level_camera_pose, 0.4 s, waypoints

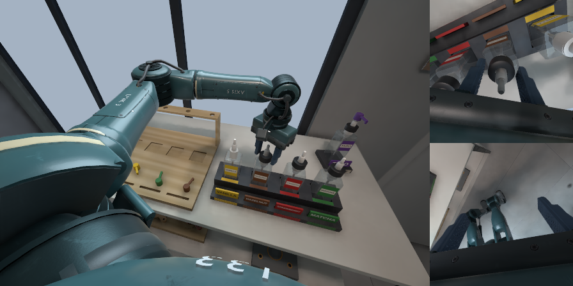R 468 186 -69, 0 100 0, 51 0 -86, 110. L 159 366 369, 0 100 0, -64 0 77, 50. Base. Head 39 40. Camera 1337, 0 65 76, 100 0 0
R617547233500600500551500414110 L540591342500600500436500577050 B500500500 E500500

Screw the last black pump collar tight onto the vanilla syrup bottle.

L537572343500600500432500573050
